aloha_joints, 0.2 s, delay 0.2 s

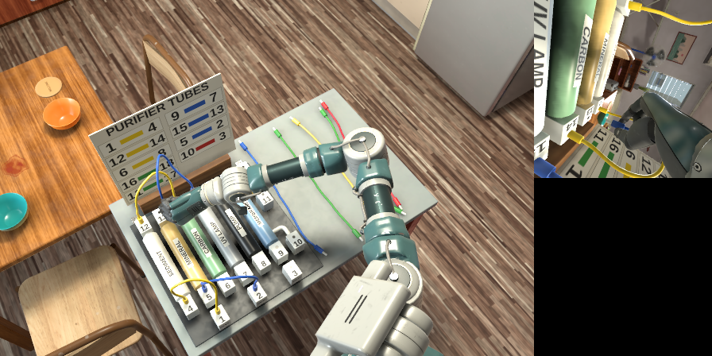R joints 75 61 -95 97 -100 6 103, 661 -187 937, 90 -4 -43, 1 100 -8, 0, tips 17 38 124, 16 58 125, 6 45 62, -10 43 55, -22 42 50. Torso joints 688. Base. Camera 132 190 2092, 25 -43 -87, -87 -49 -1
[1.315, 1.064, -1.663, 1.698, -1.754, 0.103, 1.797, 0.00, 0.017, 0.038, 0.124, 0.016, 0.058, 0.125, 0.006, 0.045, 0.062, -0.010, 0.043, 0.055, -0.022, 0.042, 0.050, 0.688, 0.000, 0.000, 0.000]

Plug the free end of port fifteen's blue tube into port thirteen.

[0.977, 0.972, -1.234, 1.641, -2.204, 0.238, 2.217, 0.00, 0.018, 0.056, 0.117, 0.020, 0.038, 0.117, 0.006, 0.045, 0.061, -0.010, 0.043, 0.055, -0.022, 0.043, 0.050, 0.689, 0.000, 0.000, 0.000]
